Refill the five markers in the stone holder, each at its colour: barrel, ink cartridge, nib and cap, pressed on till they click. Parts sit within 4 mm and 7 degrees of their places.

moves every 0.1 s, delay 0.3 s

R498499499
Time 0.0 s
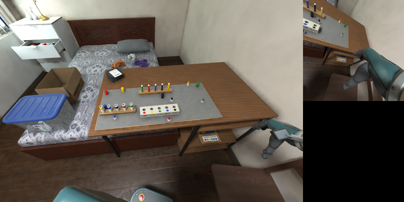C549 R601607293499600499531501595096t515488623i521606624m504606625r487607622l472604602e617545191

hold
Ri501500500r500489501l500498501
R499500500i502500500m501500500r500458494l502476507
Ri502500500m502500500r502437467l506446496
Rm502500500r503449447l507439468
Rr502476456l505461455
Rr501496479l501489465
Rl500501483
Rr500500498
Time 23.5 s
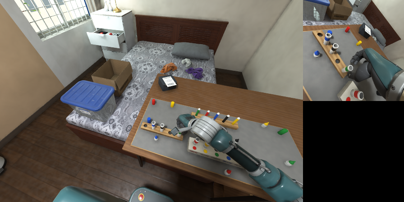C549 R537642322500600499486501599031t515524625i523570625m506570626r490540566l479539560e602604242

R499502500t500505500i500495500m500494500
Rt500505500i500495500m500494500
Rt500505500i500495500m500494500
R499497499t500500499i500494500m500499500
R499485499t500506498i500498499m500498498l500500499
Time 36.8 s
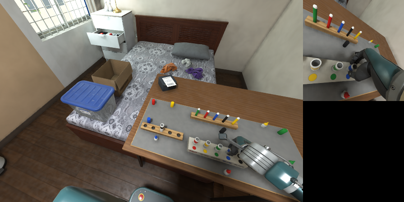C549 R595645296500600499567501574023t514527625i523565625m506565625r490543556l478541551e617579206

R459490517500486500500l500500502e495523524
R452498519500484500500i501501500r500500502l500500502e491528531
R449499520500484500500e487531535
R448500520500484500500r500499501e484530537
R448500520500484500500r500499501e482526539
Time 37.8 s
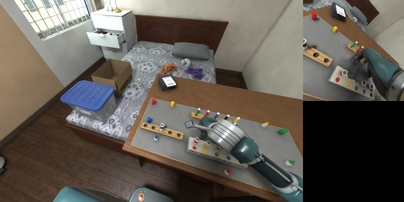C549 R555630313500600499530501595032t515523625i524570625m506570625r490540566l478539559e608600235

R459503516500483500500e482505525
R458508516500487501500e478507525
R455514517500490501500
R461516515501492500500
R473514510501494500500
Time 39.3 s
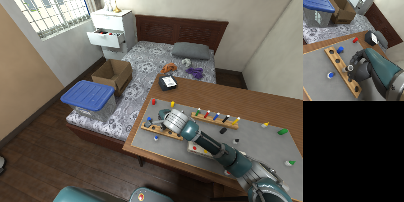C549 R513642329500600499486501599032t515523625i524570625m506570625r490540566l478539559e585612260

R499502499t500505500i500495500m500496501
Rt500505500i500495500m500496501
Ri500495500m500495500
R499497500t500505500i500494500m500494500
R499484500t500500499i499499500m500497500
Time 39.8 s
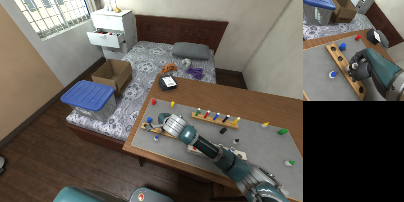C549 R513649329500600499486501599021t515529625i524565625m506566625r490540566l478539559e584614258

R499470500t500506498i499498499m500498499e504489512
R501457498t501512496i499496498m500496497r500500498l501500498e506484515
R506451497t501515496i499494498m500495497r500500497e507482515
R515455493500502500500m500494497l501500497e512483507
R523465490500504500500r500500497
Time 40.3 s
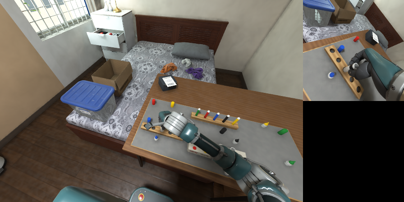C549 R513642329500600499486501599015t515531625i524561626m506562626r490540566l478539559e585612260

R527478488499510500500i499493498r500500497l500500498
R528488488499516500500l500500498
R534495485500518499500t501512496r500500497l500500498
R542499482500518499500
R548500480500518500500r500501497l500501498
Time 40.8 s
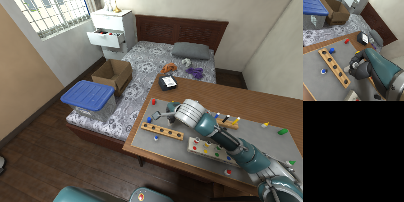C549 R523622326500600499494501600013t515534624i524561626m506562625r491540561l479540556e591604262

R549500480500518500500e526490463
R548500480499518499500e525486464
R548500480499518499500r499501499l500501498
R548499480500518499500
R548499480500519500500
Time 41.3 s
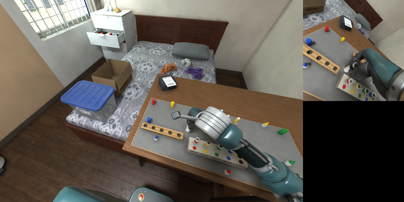C549 R546621316499600500528501596013t515534624i524560625m506562625r491541558l479540553e602602247

R548500480500519500500r500501499
R548500480500518499500
R548499480500518499500
R548499481499518500500e513467466
R544500482500518500500
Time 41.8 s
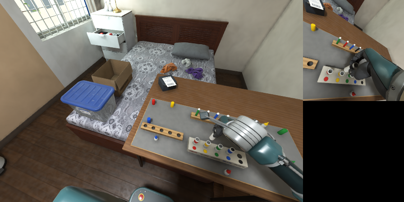C549 R573621306499600499559501580013t515534624i524560625m506562625r490542556l478541551e613593226

R539502484500518499500
R534514485500514499500
R529525488500509500500
R520528491500506500500
R511525494500504499500
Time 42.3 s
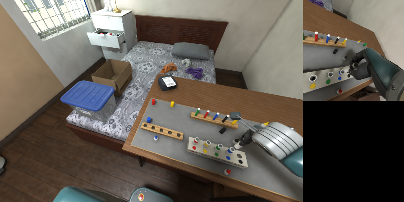C549 R598622296499600499583501556013t515534624i524560625m506562625r490542556l478541551e618578210

R504515497
hold
hold
hold
hold
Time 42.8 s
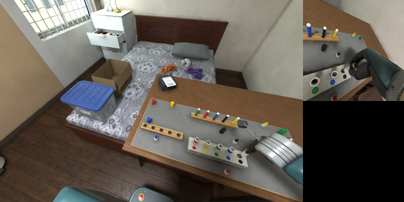C549 R608634292499600499588501547013t515534624i524560625m506562625r490542556l478541551e618575204

R498507501
R496514501
R496515500
R498512500
R499513499
R498515498
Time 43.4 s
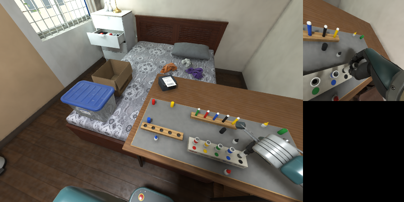C549 R608637292500600499588501547013t515534624i524560625m506562625r490542556l478541551e618577204

R498516498
R499515499
R499509499
hold
hold
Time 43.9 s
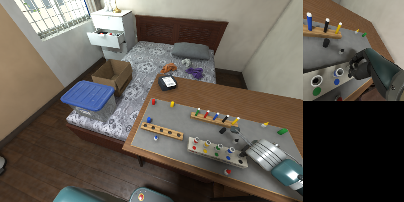C549 R607645292500600499588501547013t515534624i524560625m506562625r490542556l478541551e617581204

hold
R499499500t501506498i499497499m500497499
Rt500501500i500500501m500499500
R498499500t500499500i500501500m500501500
R498499499t500499500i500502500m500502500
Rt500498500i500502500m500503500
R499497499t500498500i500503500m500503500
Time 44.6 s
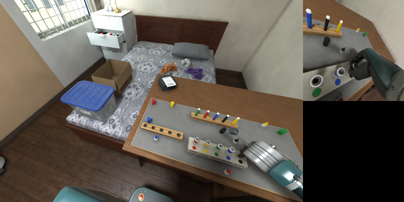C549 R608647292500600499588501547014t515532624i524561626m506562625r490542556l478541551e616582205

R499485500t500493500i500507500m500506500r500500503l500500502
R499470501m500504500r500499504l500499503
R496459507r500497505l501498506
R492456515t500502500i499497500m500497500r500498508l501498507
R487466529500496499500t500506499i499495499m500498499r500499506e499515526
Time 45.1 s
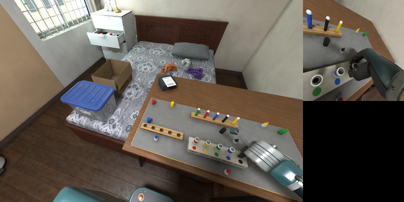C549 R607645292500600499588501547022t515529624i524565626m506567625r490542557l478541551e617581204

R482479540501491499500t500503500i500497499m500498500e494526536
R480490547501491499500t500503499i500498499m500499499e490531542
R479497548501492498500t501506498i500497499m500497499r500501498l500500499e487529544
R479499548502492498500t501500500i500501500m500499500r500501500l500500501e486521544
R479500547502491498500t500503500i500499500m500498500r500500499l500500499
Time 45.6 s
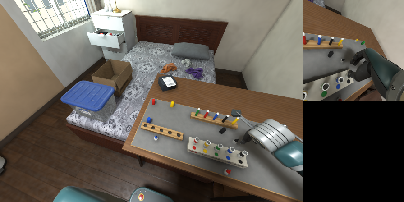C549 R603627304500600500585500552022t515529624i524565625m506567625r490540566l479539559e616585215

R479501547502490498500t500506499i499497500m500497500r500500497l500500497
R479503547502490498500t500510498i499495499m500496499r500500497l501500497
R480508546502492498500t499495501i500502501m500502501r500500502l500500501
R481513543502494499500m500503501r500500502l500500502
R485515534501496499500r500500502
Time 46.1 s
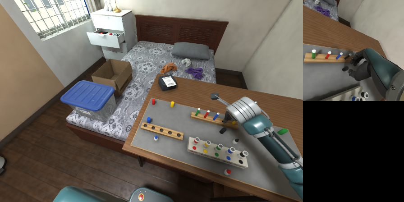C549 R592626330503600502575496566015t516533623i524563625m506564624r490540564l479539558e608597239

R490513523501497499500r500500501l500500501
R494508511
hold
hold
R499499499
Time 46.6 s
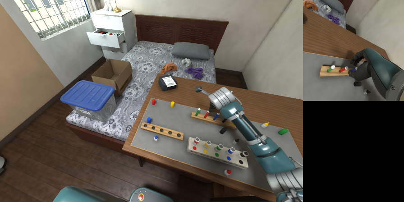C549 R584632350505600504567494574021t514529624i523565626m506565625r490540565l479539559e599601255

R499500500
R499506499501500500500
R499513498
R499517498e500503495
R499516499t501503500i500496500m500498500
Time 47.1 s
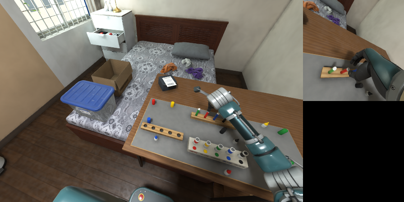C549 R583634352505600505567493574022t514528624i523565626m506565625r490540566l478539559e598602255

R499510500t501505500i500494500m500495500
R499505500i500494500
Rt500504500i500494499m500495500
R499500499t500504500i500494499m500495500
Ri500494500m500495500
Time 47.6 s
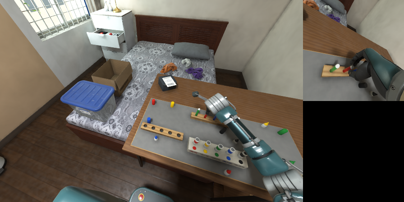C549 R583641351505600505567493574017t515531624i524562626m506563625r490540566l478539559e598603254

R499497499t500499500m500495500
R499486499t500504499i499499499m500498499
R497474498t501513496i499497498m500496497r500500498l501500498
R493466490500498500500t502522492i498494497m500494496r500500497
R487464480500496500500i498492497m499492496l501500497
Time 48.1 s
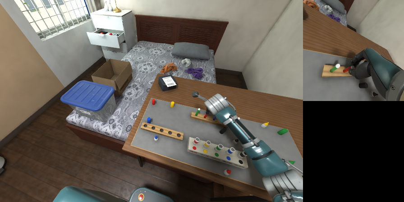C549 R584641351505600505567493574007t515534625i524554626m506557626r490540566l478539559e598603253

R481471470500494500500t502519493i498491496m499490495r500500497
R476481463500491500500i498490496m499489495r500500497l501500497e514494480
R474487459499490500500e515494477
R473488459499490500500i498492497r500500497l500500498
R472489459500490500500l500500498
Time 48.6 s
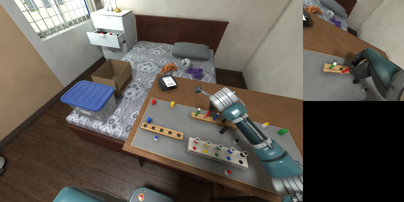C549 R579625344505600506563492577003t516538623i523554625m506557625r490540562l479539556e602600251

R473489459500491500500
R474488459499491500500t501517493r499501498l500501498
R475489461499491500500
R479491469499493501500
R484494478499495501500r500501499l500501499
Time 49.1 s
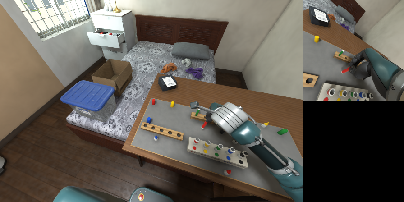C549 R565619322504600508548491587003t516538624i523554625m505557625r491540559l479539553e607598240

R491497488499497500500t501514495i499493497m500490496
R496499496t500511497i499495498m500492497r500501499l500501499
Rm500492496r500502499l500501499
hold
R498500499t501512496
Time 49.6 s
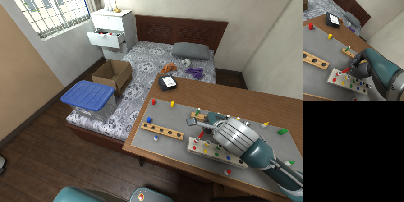C549 R556614308502600507538492592003t515538623i523554625m505557625r490541557l478541551e609597236

R497505500500500498500
R496510500501500496500
R497510500t501513495i499495498m500492496e500501498
R498508499e502498496
R499507499
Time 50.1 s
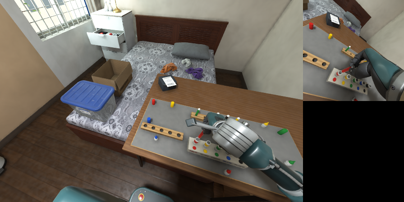C549 R556615308503600507538492592003t515537624i523554625m505557625r490543556l478542550e609598236

R498507499
R498508500
R498509500
R498511499t500513495m500491496
R499513499t500515495i499494498m500490496
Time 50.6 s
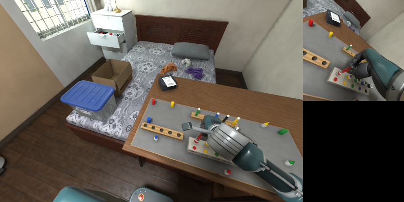C549 R556620308506600508538491592003t515537624i523553625m506557625r490543556l478542550e608598235

R499510499t499516494i499494497m500489495
hold
Rm500488495
Ri498495498
R499504499
